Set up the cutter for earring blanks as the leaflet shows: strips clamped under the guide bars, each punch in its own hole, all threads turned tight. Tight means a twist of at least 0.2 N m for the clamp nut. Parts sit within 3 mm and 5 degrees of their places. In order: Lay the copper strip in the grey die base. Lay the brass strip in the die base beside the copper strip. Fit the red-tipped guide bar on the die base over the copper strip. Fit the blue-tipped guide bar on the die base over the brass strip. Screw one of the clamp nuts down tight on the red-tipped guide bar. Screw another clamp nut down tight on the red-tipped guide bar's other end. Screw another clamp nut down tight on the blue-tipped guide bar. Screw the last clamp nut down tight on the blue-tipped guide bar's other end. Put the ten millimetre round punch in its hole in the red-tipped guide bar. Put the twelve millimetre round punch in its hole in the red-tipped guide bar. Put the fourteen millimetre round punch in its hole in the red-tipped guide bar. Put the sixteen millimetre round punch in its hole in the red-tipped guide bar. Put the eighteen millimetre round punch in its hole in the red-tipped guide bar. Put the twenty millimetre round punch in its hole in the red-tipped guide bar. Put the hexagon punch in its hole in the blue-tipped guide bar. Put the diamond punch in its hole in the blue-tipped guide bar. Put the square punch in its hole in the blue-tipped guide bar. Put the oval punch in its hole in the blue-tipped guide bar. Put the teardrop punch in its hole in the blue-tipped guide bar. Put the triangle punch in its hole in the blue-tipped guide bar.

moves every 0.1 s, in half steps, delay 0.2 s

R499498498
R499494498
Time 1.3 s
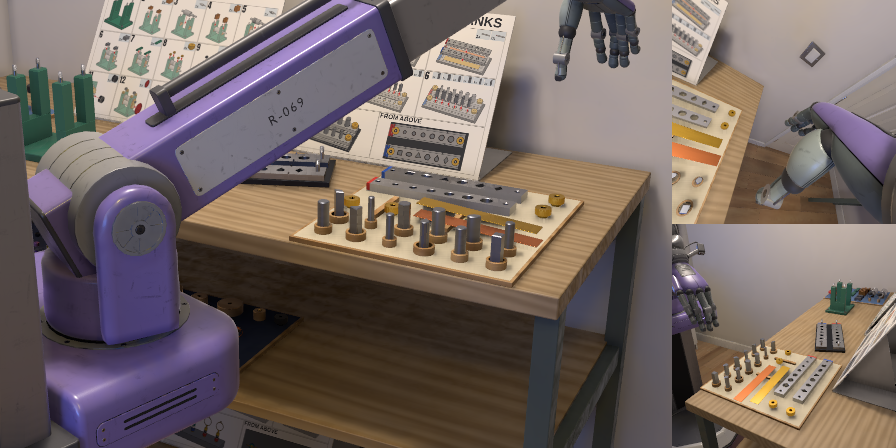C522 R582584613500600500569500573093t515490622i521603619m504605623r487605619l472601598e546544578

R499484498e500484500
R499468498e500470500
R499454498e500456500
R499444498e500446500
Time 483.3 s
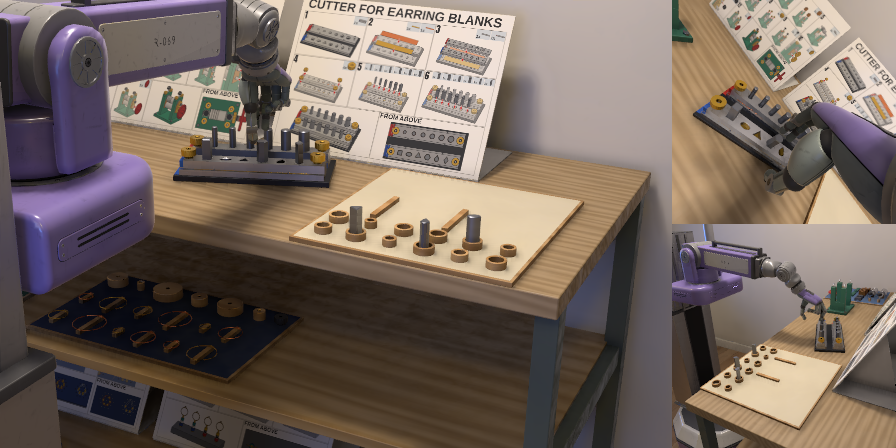C522 R468630685500600500509500600053t515513622i523584623m506578623r492531578l482532570e457578635

R615508426t500507500m500495500
R612508423t500507500i500495500
R610506422497500499500t500508500i500496500m500498500
R606506419t500505500
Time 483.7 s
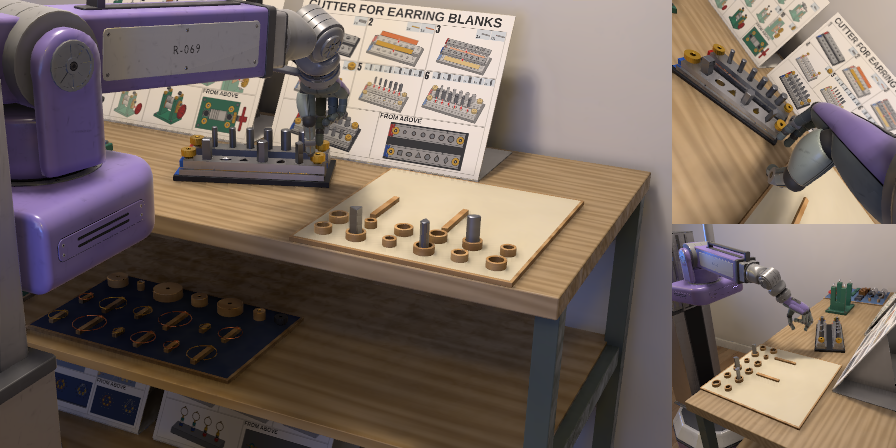C522 R491632671500600501508499600035t515520622i523570623m506569623r492531578l482532570e476579624

R605506415t500501499i500499500
R603506412499498498500t500505498i500497499m500497499r500500498l501500499
R601506411t500502500i501500500m499500500r499500500l500500501
R598506409i500501500m500501500l500500501
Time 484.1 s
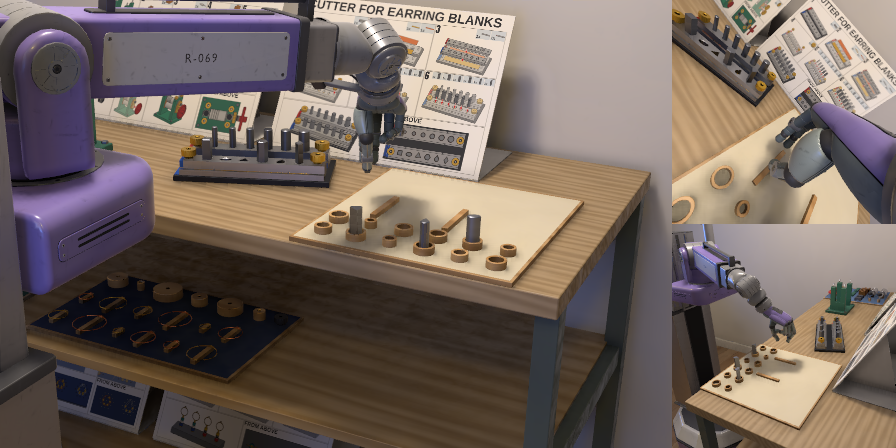C522 R513633655500600501508500600025t515526622i523567623m507567623r492531578l482532570e495580612

R596508408498500501500
R590508410498498501500
R583506415
R566504432
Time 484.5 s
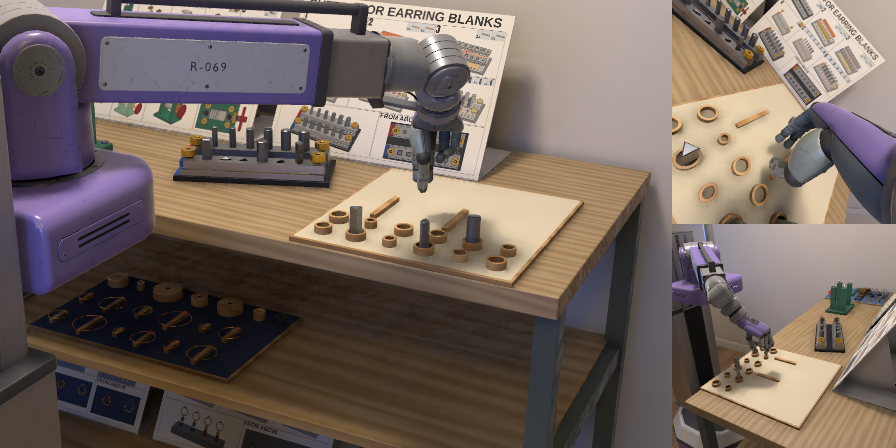C522 R533635636500600501507499600023t515528622i524567623m506567623r491531578l481532571e513582598

R547504450
R525504471
R514502486
hold
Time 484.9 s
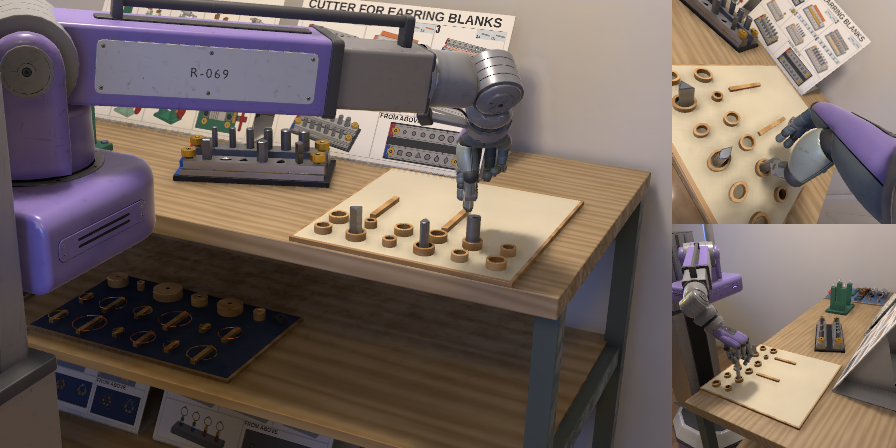C522 R547636622499600501506499600023t515528622i523567623m506567623r491531578l481532571e526583586

R500498500
hold
hold
hold
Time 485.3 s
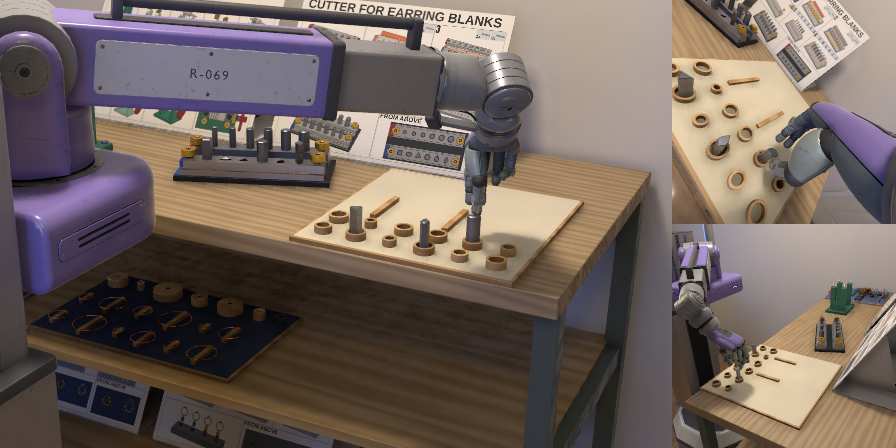C522 R549637620500600500506500600023t515528622i523567623m506567623r491531578l481532571e527583585

hold
hold
R498500501
hold
R498498501
R498498501
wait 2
R499506498500496500500
R499512498500494500500
R499522498500494500500
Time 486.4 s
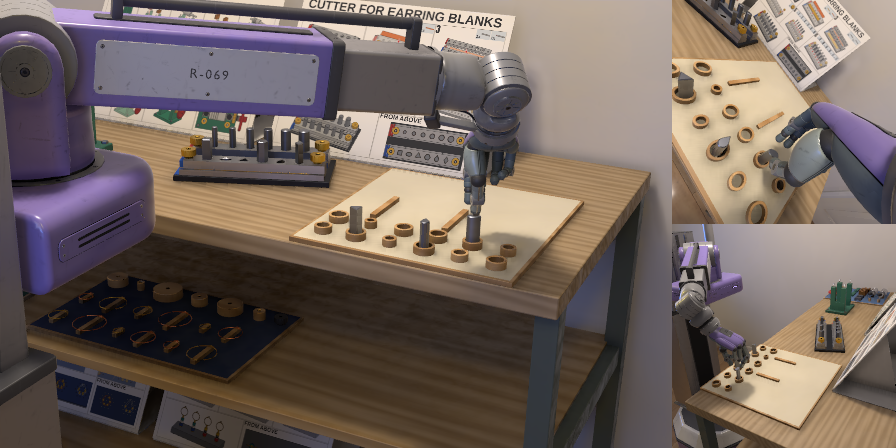C522 R549637621500600500506500600023t515528622i523567623m506567623r491531578l481532571e527583586

R497526499
R497528499
R499524498
R500518500
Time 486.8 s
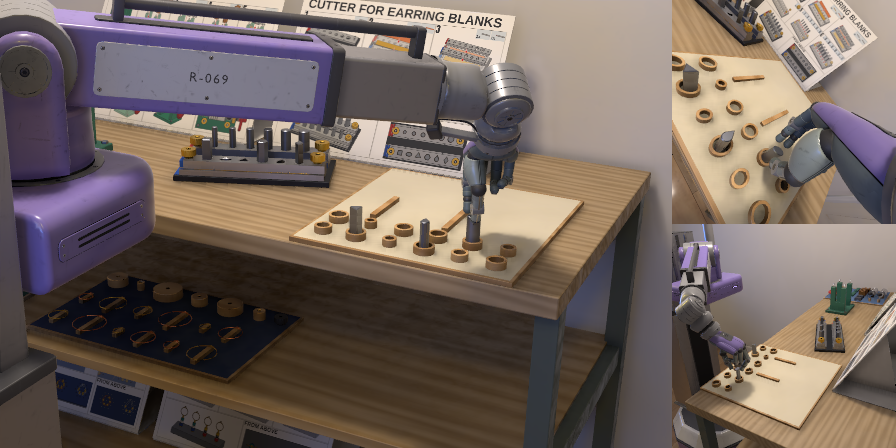C522 R549641620500600500503500600023t515528622i523567623m506567623r491531578l481532571e528587585

R500510500
hold
hold
hold
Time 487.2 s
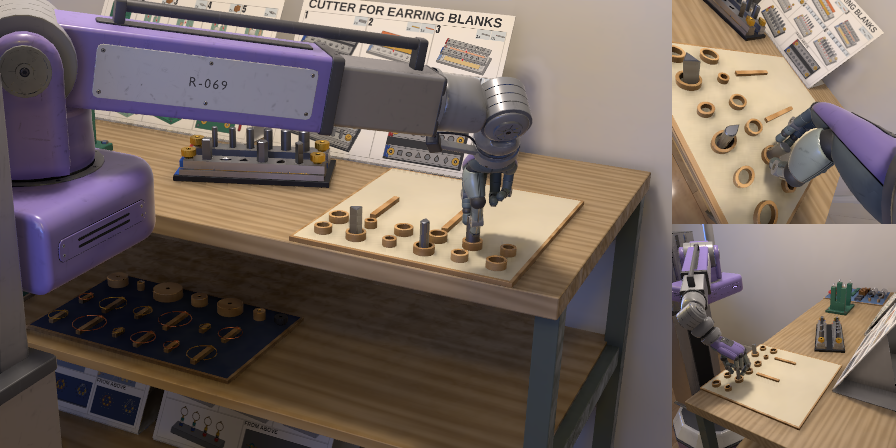C522 R549645620500600500503500600023t515528622i523567623m506567623r491531578l481532571e528590585

Rt500504500i500498500m500497500
Rt500505500i500496500m500495500
Rt500505500
Rt500505500i500496500m500495500
Rt500504500i500496499m500495500
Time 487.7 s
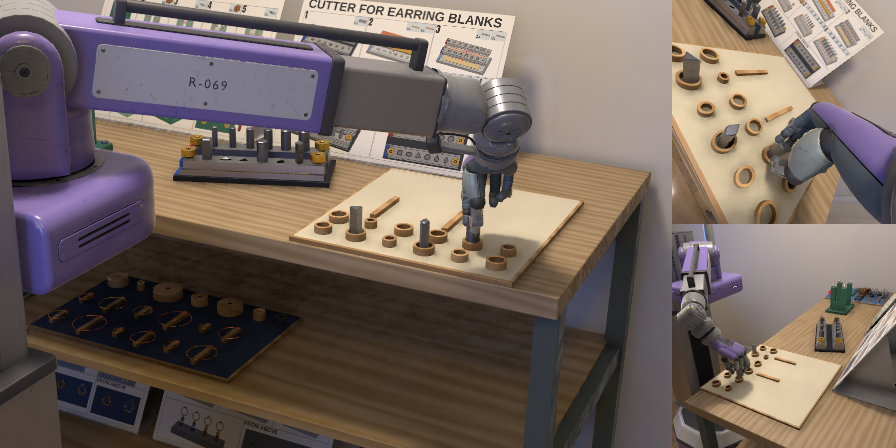C522 R549645620500600500503500600017t515532622i523564623m506563623r491531578l481532571e528590585

Rt500504500i500496499m500495500
Rt500504500m500495500
Rt500500499i500499500m500501500
Rt500504498i500503501m500498499r500500499l501500500
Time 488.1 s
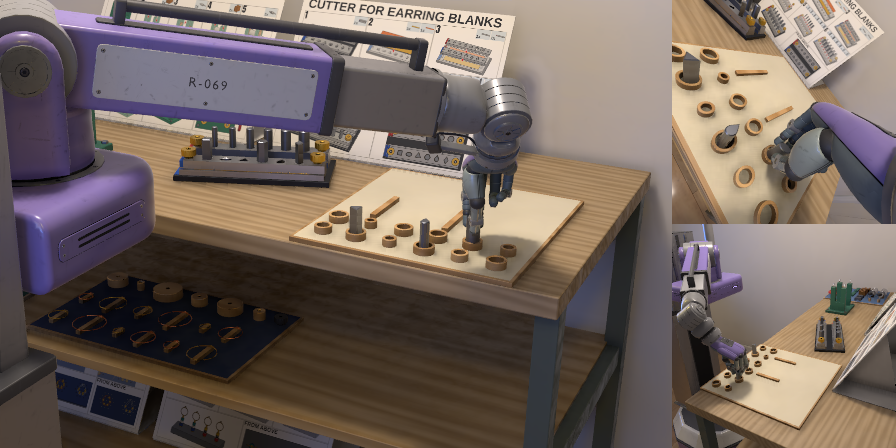C522 R549645620500600500503500600008t515536623i523560622m507559623r491531578l481532571e528590585

Rt500509497i500501500m499496498r501499496l501500497
Rt500508497l502499496
Ri500498500m500495498r500499496
Rt500505498r500499496l502500496
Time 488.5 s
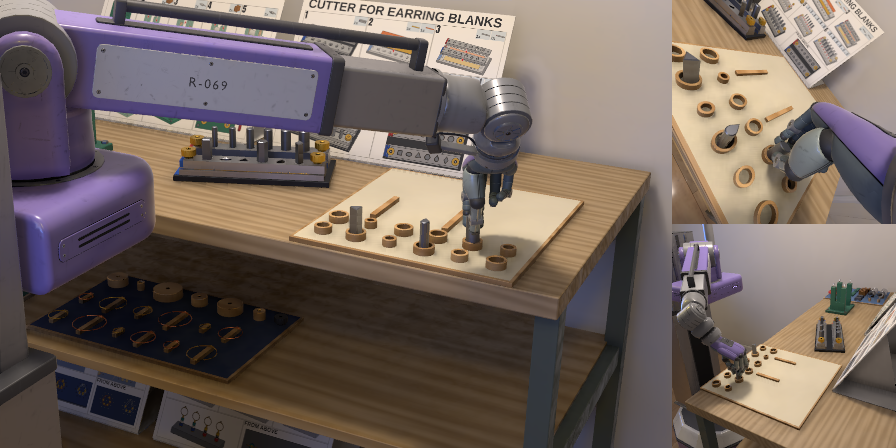C522 R549645620500600500503500600007t516538622i524562623m506559623r492531576l482532569e528590585

R498496501m500494498r500499496l502500496
R498492501r500499496l501500496
R499486498r500499496l501499496
R499480498
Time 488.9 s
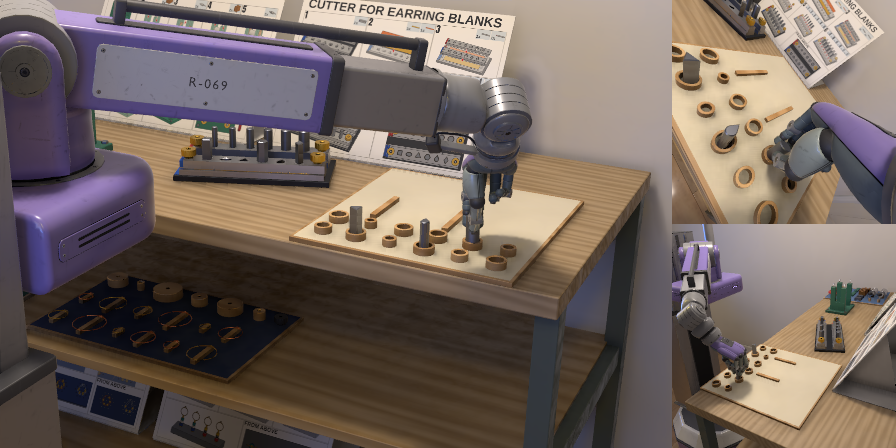C522 R549645621500600500503500600007t516538621i524562623m506558623r492530572l483531564e528590585

R499474498t499506498r500499496l500500498
R498468501
R500464500
R500468500
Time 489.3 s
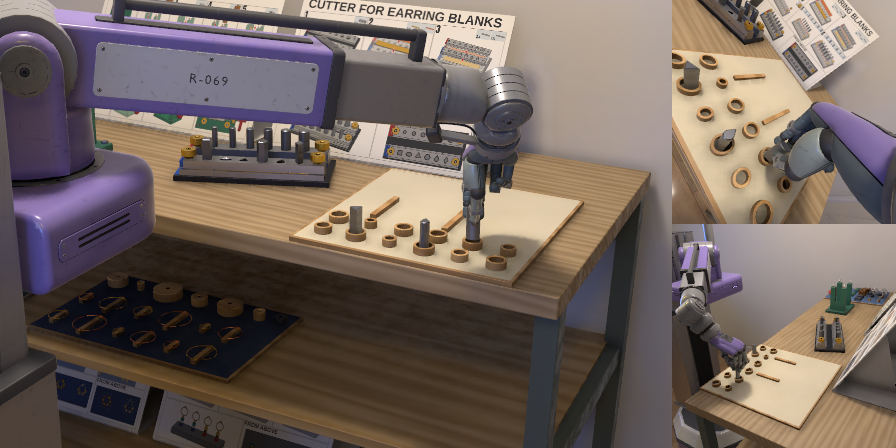C522 R549641620500600500503500600007t516537622i524561623m506558623r492528568l483530560e528587585

R499478498r500501498
R498486501
R498492501
hold
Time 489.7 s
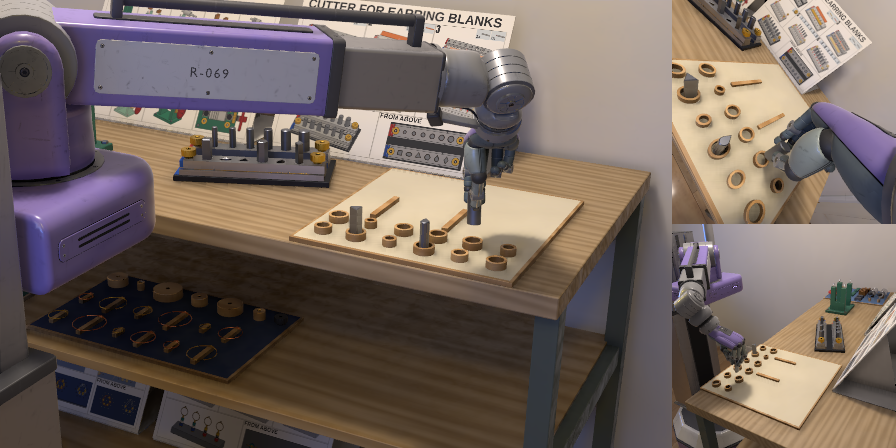C522 R549635620500600500503500600007t516537622i524561623m506558623r492529567l483531559e528582585

Rr499500497l501500500
hold
R500496500
R496488501
R489480506
R471480520
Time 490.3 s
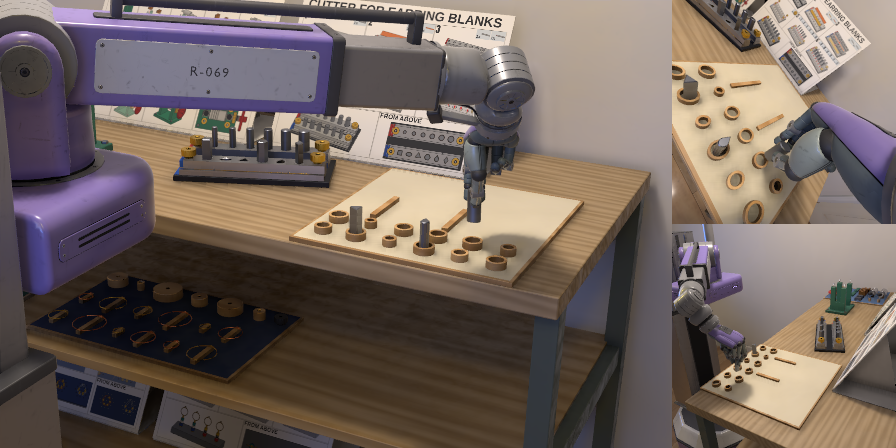C522 R549634621500600500503500600007t516537622i524561623m506558623r492529566l483530558e528582585

R451484535
R427490555500498500500
R409496571
R397500578
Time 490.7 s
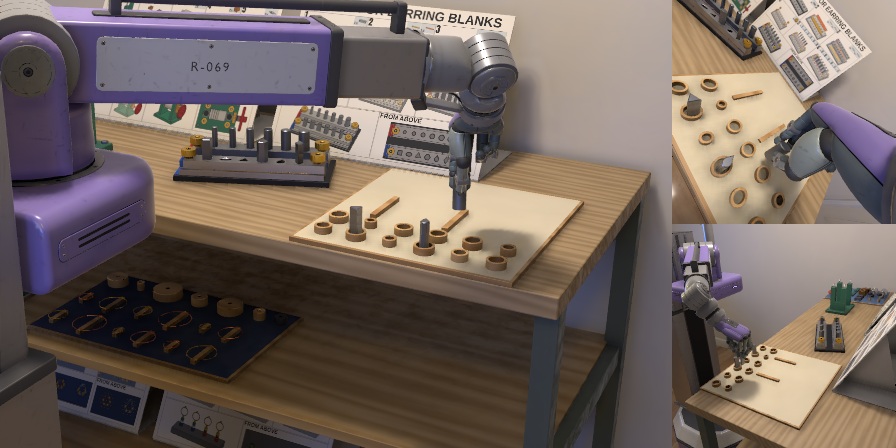C522 R542631626500600500502500600007t516537622i524561623m506558623r492529566l483530558e523579589

R394500581501500502500
R392498582
R392498582
R394498581
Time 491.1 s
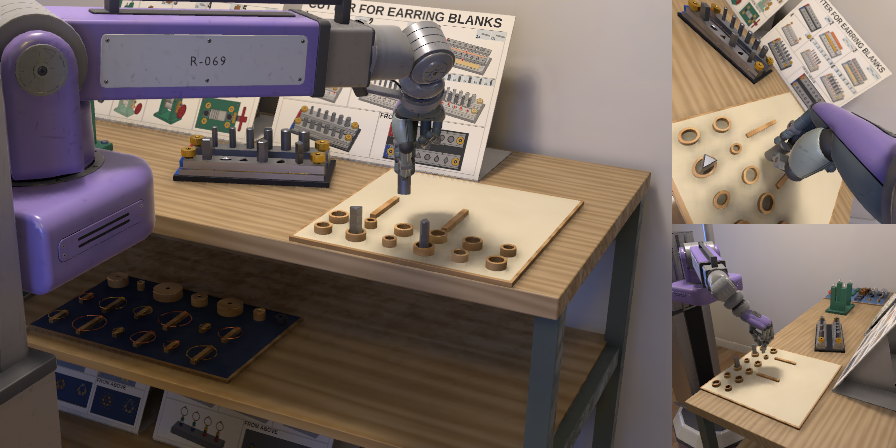C522 R521631642500600499502501600007t516537622i524561623m506558623r492529566l483530558e505578600

R394500581503498501500
R392500582
R394500581
R393498583501500504500
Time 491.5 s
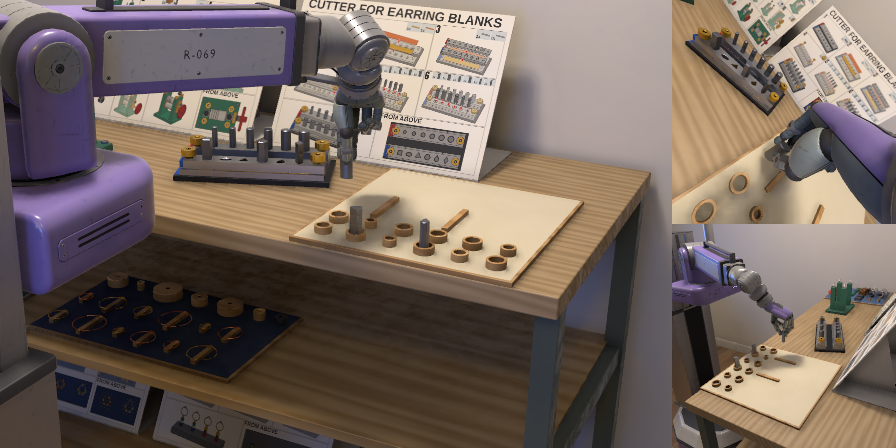C522 R500631658500600499501501600007t516537622i524561623m506558623r492529566l483530558e487578613

R394498583
R392500582
R393500579
R397498578
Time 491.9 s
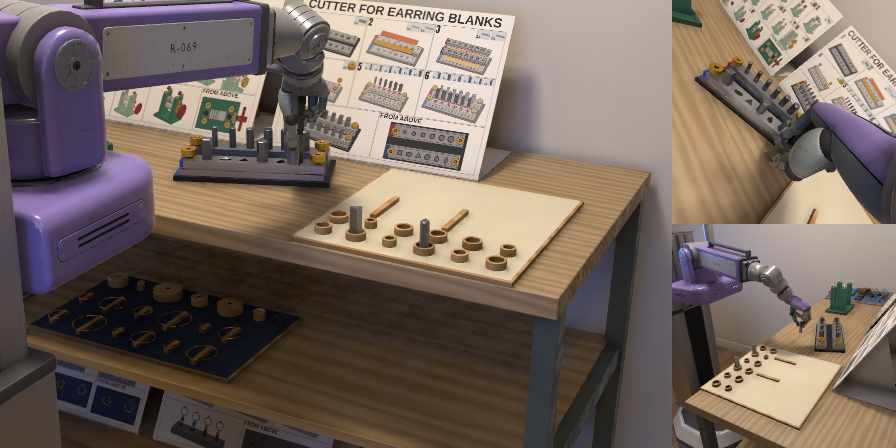C522 R478631675498600499501501600007t516537622i524561623m506558623r492529566l483530558e470578626

R402500575503498503500
R419506563
R437512549
R464518529
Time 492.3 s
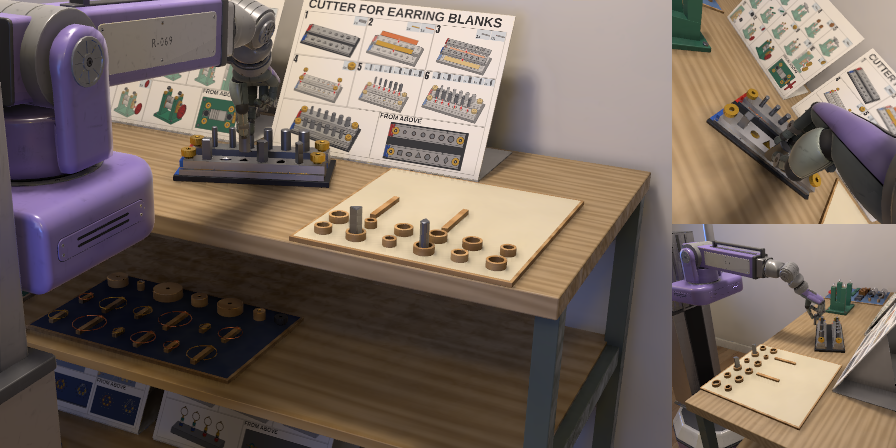C522 R457632691498600500500500600007t516537622i524561623m506558623r492529566l483530558e453579639

R483518513
R495512504
R498504501
hold
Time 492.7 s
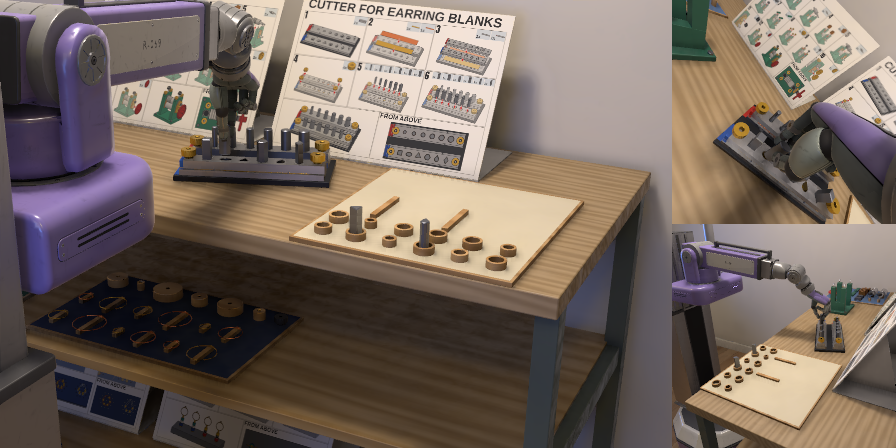C522 R450635697497600500500500600007t516537622i524561623m506558623r492529566l483530558e447582645

R501498497
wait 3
R503498497
hold
hold
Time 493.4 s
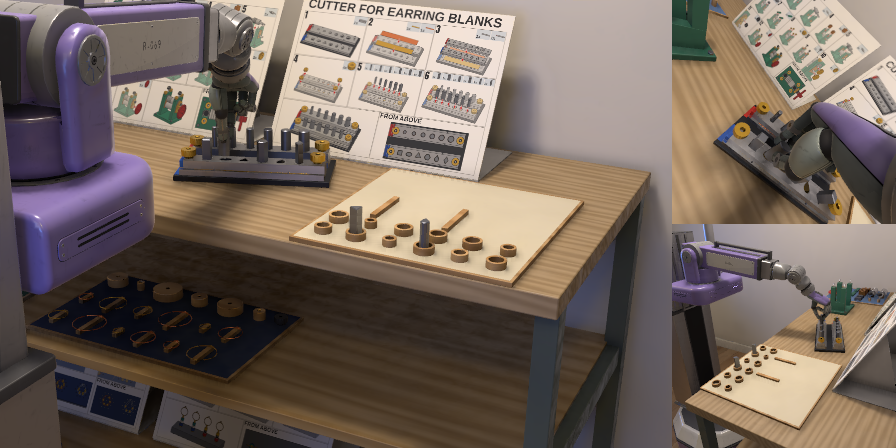C522 R450636697497600501500499600007t516537622i524561623m506558623r492529566l483530558e447582645

hold
R502498499504500499500
R502498499506498498500
R500502500506498500500
R500506500504498500500
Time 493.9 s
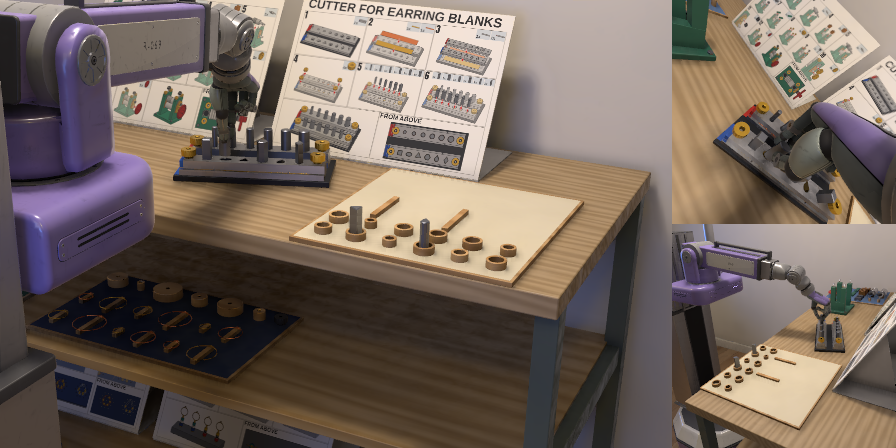C522 R450636697497600501500499600007t516537622i524561623m506558623r492529566l483530558e447583645

R500506500504496499500
R502504499502494499500
R501502497500488500500
R501502497501488502500
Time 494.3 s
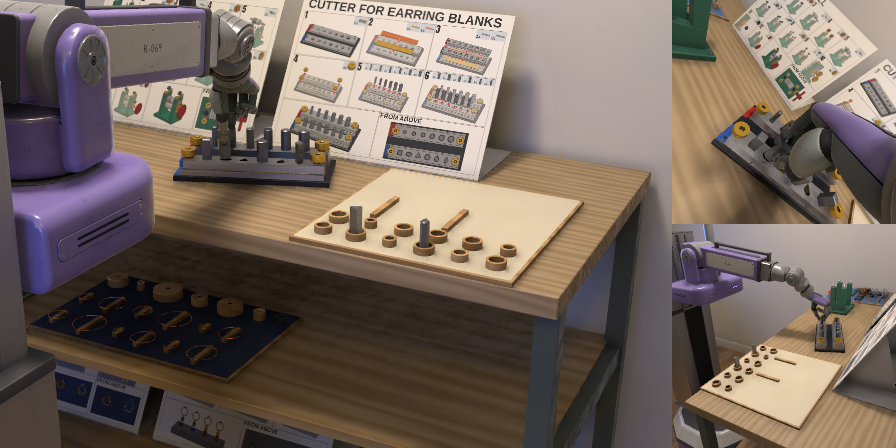C522 R450637697498600505498495600007t516537622i524561623m506558623r492529566l483530558e447584644

R501502497500508500500
R501500497500528500500
R499500498500512500500
R499500498500486500500
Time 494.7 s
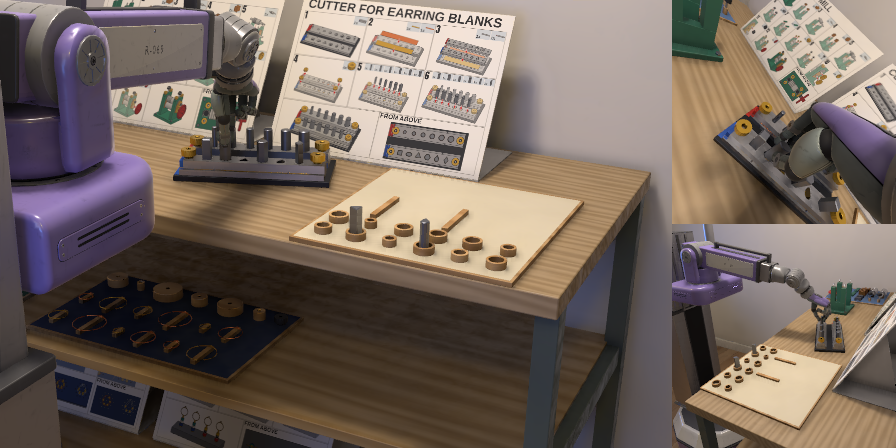C522 R451638697498600505495495600007t516537622i524561623m506558623r492529566l483530558e448585644

R502502499500486500500
R502502499500500500500
hold
hold
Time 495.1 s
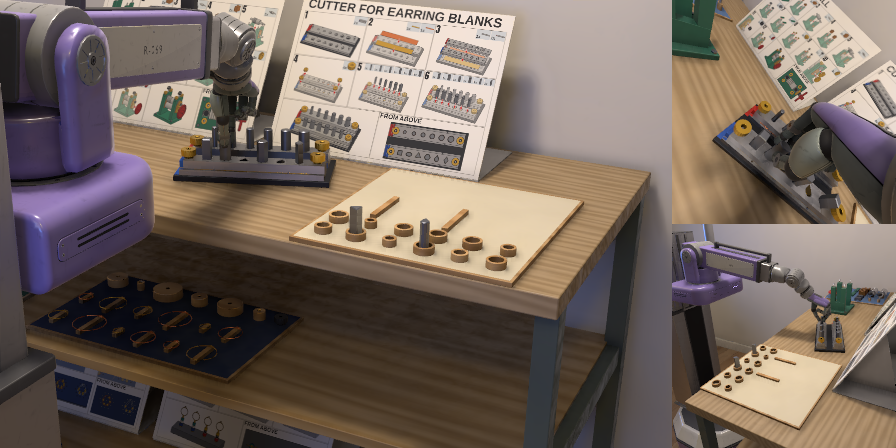C522 R450638697498600505496495600007t516537622i524561623m506558623r492529566l483530558e447585644

hold
R501498497
R501496497t499505498i499498499m500495497
R501494497501502502500
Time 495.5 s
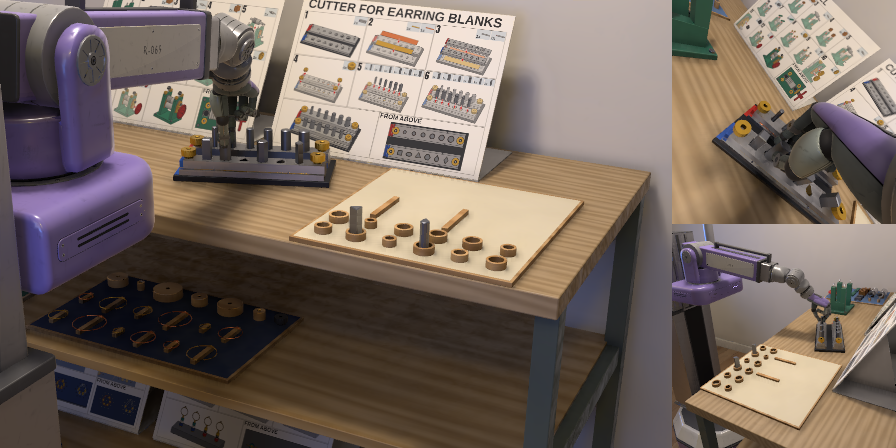C522 R450638697498600505498495600007t516538621i524561623m506558623r492529566l483530558e447585644

hold
R500496500503500501500
hold
R501498497501498502500
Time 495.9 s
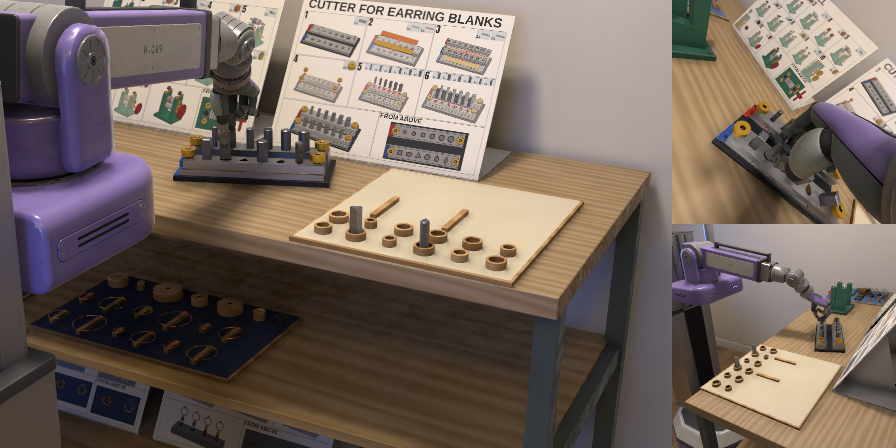C522 R450637697497600505499495600007t516537622i523561622m507558622r492529566l483530558e447585644

R501500497500496500500
R501502497500490500500
R502502499500488500500
R502500499501508502500
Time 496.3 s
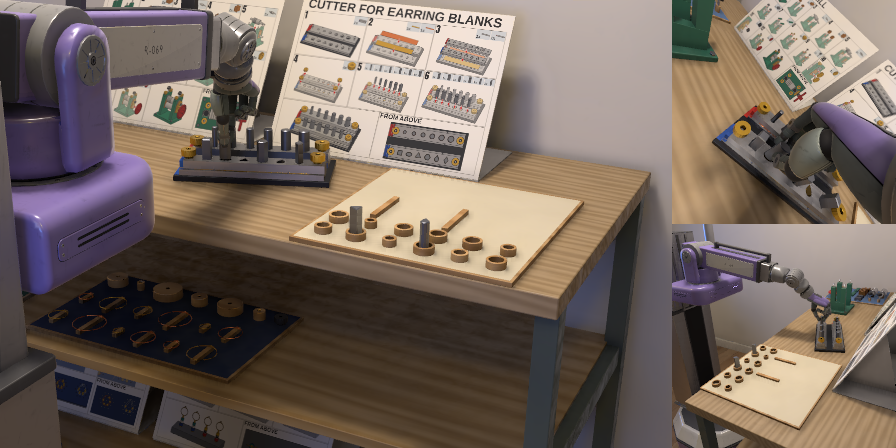C522 R450638697497600505496495600007t516537622i523561622m507558622r492529566l483530558e447585644

R501500497500526500500
R499500496500512500500
R499500498500486500500
R502502499500486500500
